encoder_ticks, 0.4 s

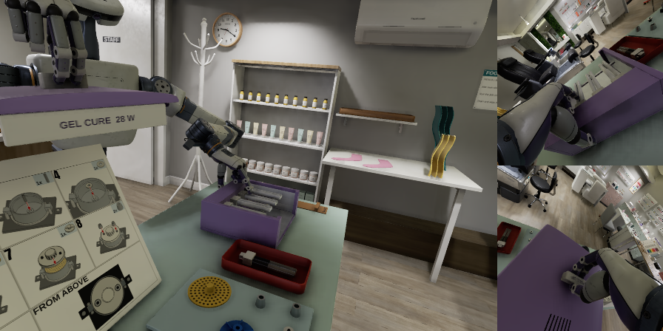R joints 101 38 -62 95 -109 102 -131, 584 -180 1191, 0 0 -100, 100 1 0, 12, tips 20 30 124, 30 56 124, 8 59 125, -10 43 56, -22 42 51. L joints 31 60 -46 136 13 -94 79, 479 287 880, 22 10 -97, -89 -39 -24, 58, tips 15 3 125, 15 -96 126, 6 -43 75, -10 -41 65, -22 -39 59. Torso joints 644. Base. Camera 1086 -281 1199, -68 69 -27, 69 72 9
3196,2483,1343,3126,803,3207,555,12,20,30,124,30,56,124,8,59,125,-10,43,56,-22,42,51,2397,2728,1525,3592,2197,978,2950,58,15,3,125,15,-96,126,6,-43,75,-10,-41,65,-22,-39,59,644,0,0,2048

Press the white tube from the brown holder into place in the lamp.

3197,2483,1343,3125,803,3208,555,0,26,61,111,20,38,115,6,49,120,-11,43,56,-22,42,51,2392,2727,1523,3588,2190,984,2952,47,15,-8,125,15,-85,125,6,-43,75,-10,-41,66,-22,-39,60,644,0,0,2048
